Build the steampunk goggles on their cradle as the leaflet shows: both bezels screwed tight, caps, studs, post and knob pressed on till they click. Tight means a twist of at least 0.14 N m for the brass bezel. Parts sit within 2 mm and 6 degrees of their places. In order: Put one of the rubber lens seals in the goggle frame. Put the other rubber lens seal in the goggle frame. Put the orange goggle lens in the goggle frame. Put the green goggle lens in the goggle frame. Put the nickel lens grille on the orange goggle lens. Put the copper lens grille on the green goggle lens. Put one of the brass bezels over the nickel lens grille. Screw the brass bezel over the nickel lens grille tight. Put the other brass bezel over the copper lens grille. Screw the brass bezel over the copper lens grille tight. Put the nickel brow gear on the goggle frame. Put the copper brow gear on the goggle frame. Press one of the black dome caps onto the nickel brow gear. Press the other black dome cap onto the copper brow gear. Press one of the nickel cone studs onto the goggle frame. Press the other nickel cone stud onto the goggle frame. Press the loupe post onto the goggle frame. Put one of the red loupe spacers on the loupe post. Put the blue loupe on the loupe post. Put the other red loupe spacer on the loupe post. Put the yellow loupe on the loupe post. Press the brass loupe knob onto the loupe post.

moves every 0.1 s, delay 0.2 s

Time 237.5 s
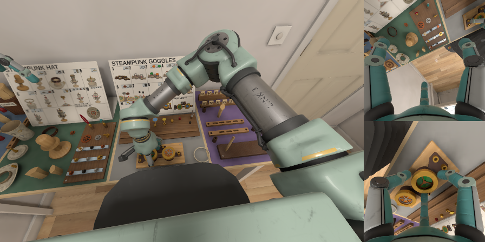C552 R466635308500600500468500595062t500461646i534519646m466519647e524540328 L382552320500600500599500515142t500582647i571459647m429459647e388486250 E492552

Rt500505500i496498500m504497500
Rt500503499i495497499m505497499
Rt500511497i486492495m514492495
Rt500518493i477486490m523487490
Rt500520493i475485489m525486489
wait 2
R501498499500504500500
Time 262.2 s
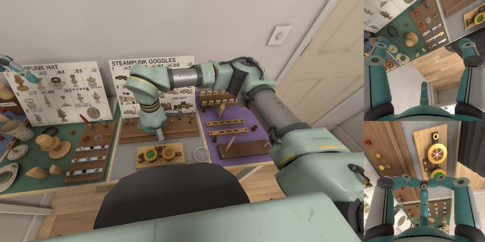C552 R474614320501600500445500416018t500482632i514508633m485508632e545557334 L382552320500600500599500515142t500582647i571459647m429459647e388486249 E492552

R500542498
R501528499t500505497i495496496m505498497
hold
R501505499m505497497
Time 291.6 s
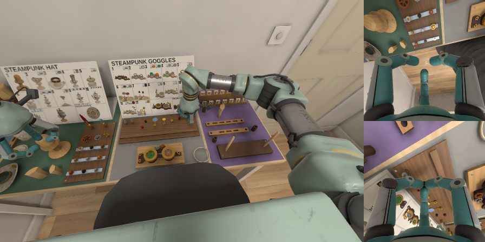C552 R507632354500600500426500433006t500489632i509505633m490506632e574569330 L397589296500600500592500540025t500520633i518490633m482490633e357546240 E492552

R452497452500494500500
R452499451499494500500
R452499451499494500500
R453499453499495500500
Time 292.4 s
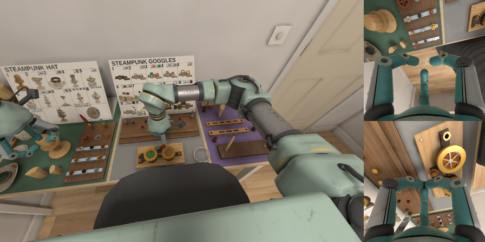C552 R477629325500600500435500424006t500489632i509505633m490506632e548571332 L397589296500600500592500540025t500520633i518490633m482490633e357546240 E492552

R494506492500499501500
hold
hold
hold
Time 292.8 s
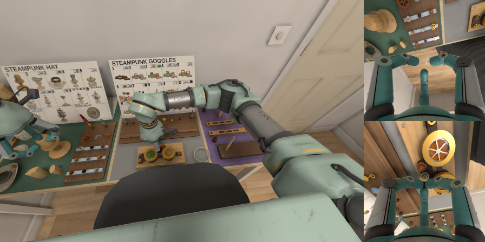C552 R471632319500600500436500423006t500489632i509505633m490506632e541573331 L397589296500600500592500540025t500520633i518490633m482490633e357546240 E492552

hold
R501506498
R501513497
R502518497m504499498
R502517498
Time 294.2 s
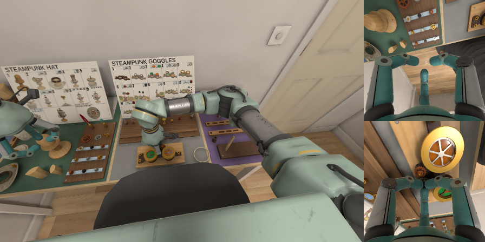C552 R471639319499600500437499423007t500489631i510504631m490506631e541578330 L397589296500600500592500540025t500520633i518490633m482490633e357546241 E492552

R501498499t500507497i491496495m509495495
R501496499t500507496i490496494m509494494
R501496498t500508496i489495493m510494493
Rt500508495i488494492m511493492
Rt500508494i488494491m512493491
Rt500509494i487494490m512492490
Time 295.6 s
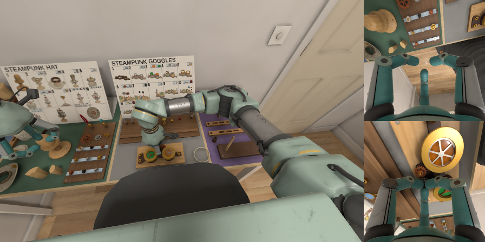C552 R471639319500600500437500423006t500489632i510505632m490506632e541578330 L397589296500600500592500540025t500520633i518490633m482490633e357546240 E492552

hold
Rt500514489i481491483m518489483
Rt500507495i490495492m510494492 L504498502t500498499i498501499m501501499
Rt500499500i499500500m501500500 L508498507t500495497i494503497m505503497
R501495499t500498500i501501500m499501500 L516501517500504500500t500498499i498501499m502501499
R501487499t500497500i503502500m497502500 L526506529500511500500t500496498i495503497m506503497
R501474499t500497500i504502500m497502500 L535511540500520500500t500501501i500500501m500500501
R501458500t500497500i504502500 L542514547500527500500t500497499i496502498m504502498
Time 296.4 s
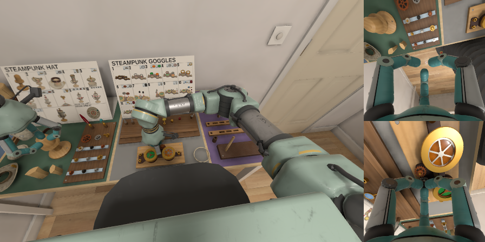C552 R471639319500600500437500423007t500488632i510505632m490506633e541578330 L399589298500600500592500539018t500517631i514492631m485492631e358545243 E492552

R501444500i502502500 L545516551500531500500t500502502i502499503m498499503
R501434499 L547517552501533500500t500501501i502499502m498499502
R507430498m499500500 L547517552501533500500
R516431498 L547517552501533500500
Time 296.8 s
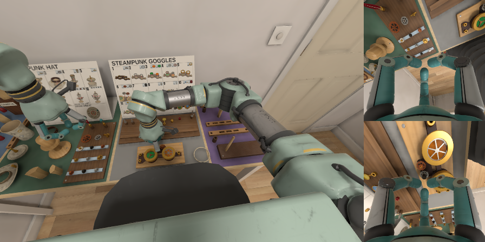C552 R471628319500600500436500423015t500485632i514507632m487508633e541570331 L410593312500600499599500514014t500516631i512493630m488493630e363545262 E492552

R532439499 L547517552501533500500
R548453499e542473504 L547517553501533500500
R561468500 L547517553501533500500
R569480499 L547516553501533500500e551508548
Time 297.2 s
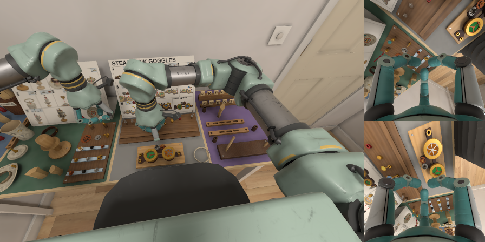C552 R475606319500600500436500423016t500484632i514508632m486508633e544555333 L425600330500600499597500477018t500517632i515491632m485491632e375545282 E492552

R572486499 L546520551501533500500
R573489499 L543526548501533500500
R573489499 L535538539501533500500
R573490499 L523551525501533500500
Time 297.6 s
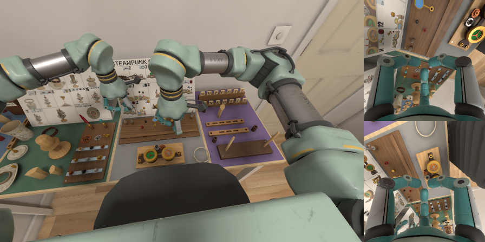C552 R498597319499600500436500423016t500484632i514508632m486508633e569550332 L441607350500600499579499439018t500517632i515491632m485491632e394548301 E492552

R573490499 L512561512501532500500
R572490499 L504563503501531499500
R572489499 L501556500501525499500
R572489499 L499544498501516499500
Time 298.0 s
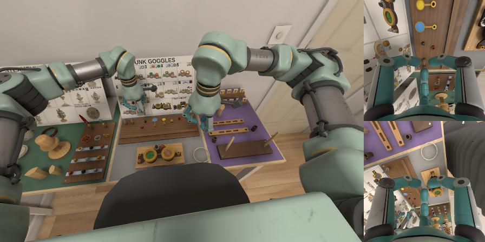C552 R519595319499600500437500423016t500484632i514508632m486508633e587549327 L448621358499600499556500417019t500517632i515491633m485491632e402554306 E492552

R570490498 L499529499501508500500
R567491499
R557492498
R544493499
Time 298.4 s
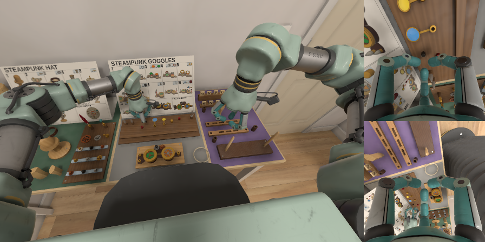C552 R543591320499600500436500423016t500484632i514508632m486508633e611546313 L448637359500600500536500407019t500517632i515491633m485491632e403563306 E492552

R529495499
hold
hold
hold
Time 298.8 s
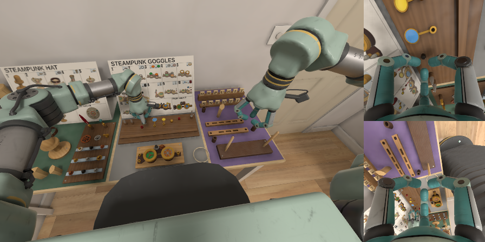C552 R559590320499600500437499423016t500484632i514508632m486508633e624545300 L448639359500600500535500406019t500517632i515491633m485491632e403564306 E492552

hold
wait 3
R498498498 L498499498
hold
hold
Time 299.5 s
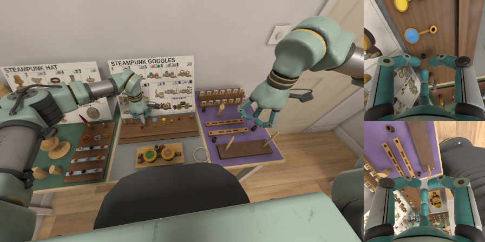C552 R561589320500600500436500423016t500484632i514508632m486508633e626545298 L448639359500600500535500406019t500517632i515491633m485491632e403564306 E492552

hold
hold
L502504500
L504510501
L505515501
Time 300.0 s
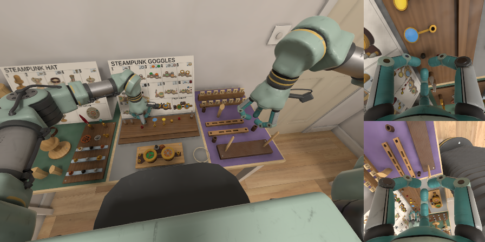C552 R560589320500600500436500423016t500484632i514508632m486508633e626545298 L448639359500600500535500406019t500517632i515491633m485491632e403564306 E492552

L503516500
L501512499
hold
hold
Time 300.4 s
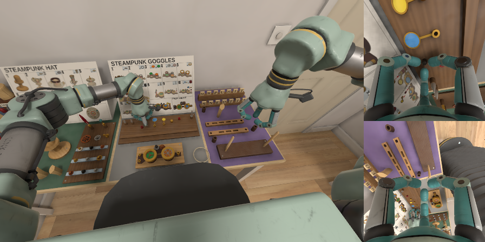C552 R560589320500600500436500423016t500484632i514508632m486508633e625545298 L449644359500600500535500406019t500517632i515491633m485491632e405567306 E492552

hold
hold
Lt500495500i496502500m504502500
hold
Lt500495500i496502500m504502500
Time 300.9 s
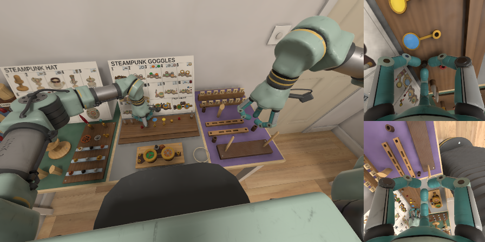C552 R560589320500600500436500423016t500484632i514508632m486508633e625545299 L449645359500600500535500406018t500517632i515491633m485491632e406568306 E492552

Lt500496500i496503500m504503500
Lt500496500i496503500m504503500
Lt500501500i498501500m500501500
Lt500499499i497501498m502501498
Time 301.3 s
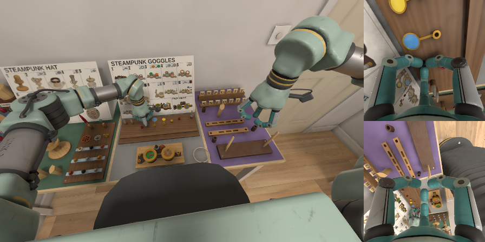C552 R560589320500600500436500423016t500484632i514508632m486508633e625545298 L449645359500600500535500406008t500511633i511494633m489494633e406568306 E492552

Lt500498498i496502496m505502496
L499495499m505502496
L499488499t500496498i496502497
L500476498500501500500
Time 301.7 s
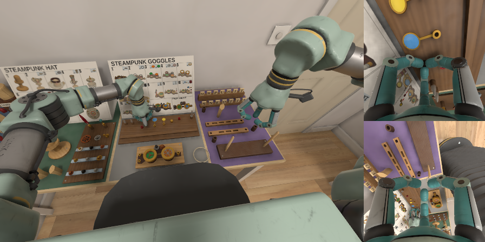C552 R560589320500600500436500423016t500484632i514508632m486508633e625545298 L449645359500600500535500406007t500511632i509495632m490494632e405568306 E492552

L502463496500503500500m505503497e496481501
L508458485500507500500i495503497
L519463470500512500500t500496497i494504496m506504496
L529475454500516500500t500495497m507504495
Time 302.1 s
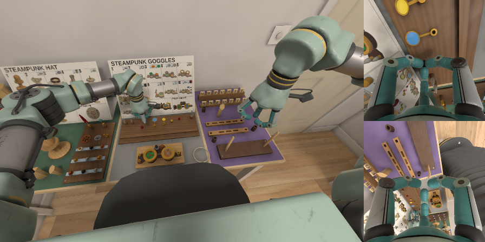C552 R560589320500600500436500423016t500484632i514508632m486508633e626545298 L450637359500600500533500406006t500511632i509494632m490494632e405564306 E492552

L535486445500518500500
L538494440499518500500
L539497439499518500500e506503503
L538499440499518499500e511506505
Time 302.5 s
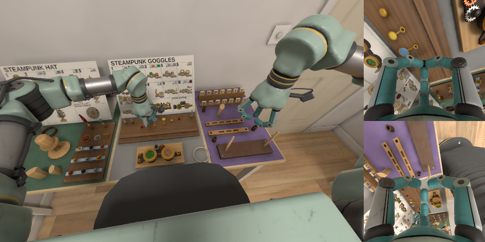C552 R560589320500600500436500423016t500484632i514508632m486508633e625545299 L459629345500600501517501401006t500511632i509494632m490494632e402558306 E492552

L536500443499517499500e513507506
L530503452500514499500e514508506
L522508465500509500500
L513509478500505500500
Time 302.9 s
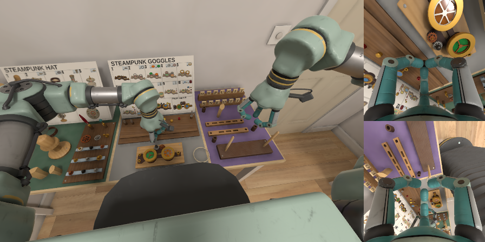C552 R560589320500600500436500423016t500484632i514508632m486508633e625545299 L472629327500600500497500400006t500511632i509494632m490494632e404559307 E492552

L506507489499502500500
hold
hold
hold
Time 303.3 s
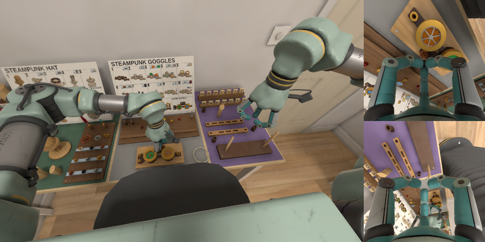C552 R560590320500600500436500423016t500484632i514508632m486508633e625545299 L476632320500600500491500400006t500511632i509494632m490494632e408562309 E492552

hold
L500506499t500491493i488507491m512508490
L500513499t500487490i484510486m517511485
L500517498i483510485
L500516498m518511484
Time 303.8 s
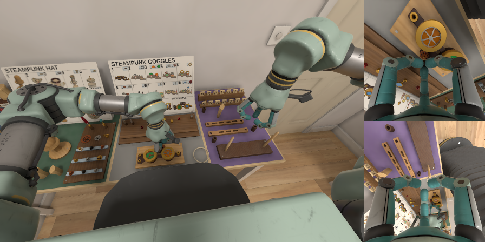C552 R560590320500600500436500423016t500484632i514508632m486508633e625545299 L477633320500600500491500400006t500511632i509494632m490494632e408563309 E492552

L500514499t500486489i482511484m518511483
L500512499501500500500m519512482
L499509498t500485488i481511483
hold
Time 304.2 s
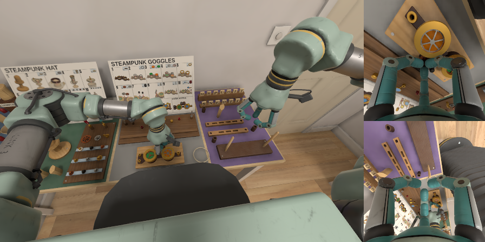C552 R560590320500600500436500423016t500484632i514508632m486508633e625545299 L477639320500600500491500400006t500511632i509495632m490494632e409566308 E492552

R499499500 Li480512482m520513481
hold
hold
hold
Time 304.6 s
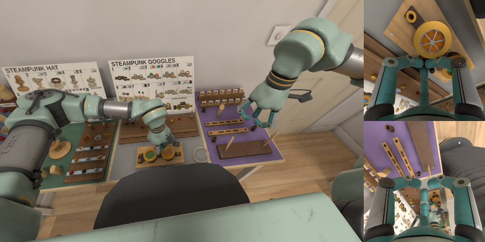C552 R560590321500600500436500423016t500484632i514508632m486508633e625545299 L477639320500600500490500400006t500510632i510494632m490494632e409567309 E492552

L500501498
L500496498
L500495498t500485488i480512481m520512481
hold
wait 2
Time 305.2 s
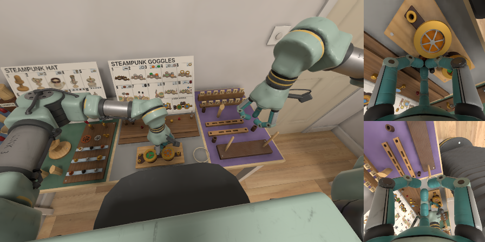C552 R560590320500600500436500423016t500484632i514508632m486508633e625545299 L477639320500600500490500400006t500511632i509495633m490494632e409566308 E492552

hold
hold
L499500499
L499501499
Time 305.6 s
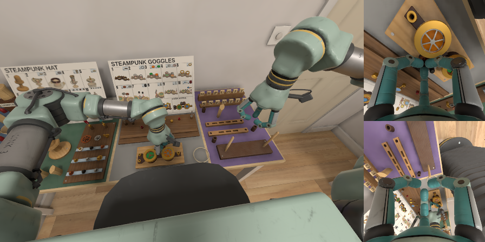C552 R560590320500600500436500423016t500484632i514508632m486508633e625545299 L477638319500600500491500400006t500511633i509495633m490494632e409566308 E492552

hold
hold
hold
hold
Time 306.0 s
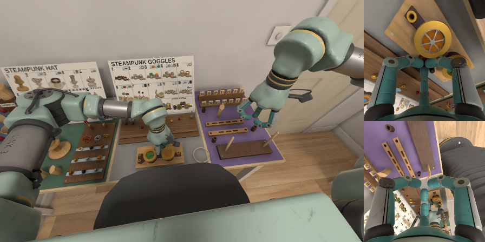C552 R560590320500600500436500423016t500484632i514508632m486508633e625545299 L477639320500600500491500400006t500510632i509495633m490494632e409566308 E492552

hold
L500500499
hold
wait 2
Lt500488491i484509486m516510486
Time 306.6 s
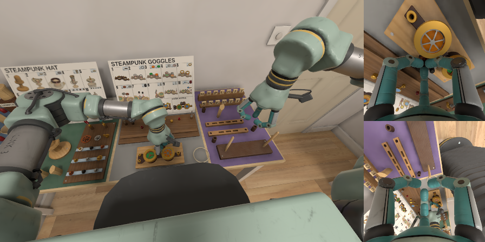C552 R560590320500600500436500423016t500484632i514508632m486508633e625545299 L477639320500600500491500400006t500510632i509495633m490494633e409566308 E492552

Lt500496497i494503496m506504496
Lt500501500i501500500m499500500
Lt500502500i502499500m498499500
L499500498t500504500i503498500m497498500
Lt500505500i504498500m496498500
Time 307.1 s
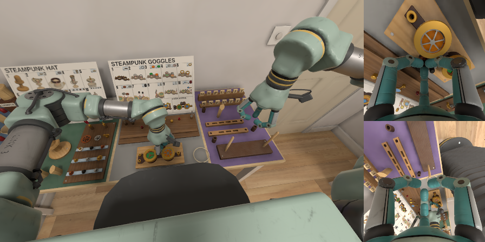C552 R560590320500600500436500423016t500484632i514508632m486508633e625545299 L477639320500600500491500400007t500511632i510494633m490494633e409566308 E492552

Li503498500m498498500
Lt500505501
L500498498
L499491499t500504502
L496483501
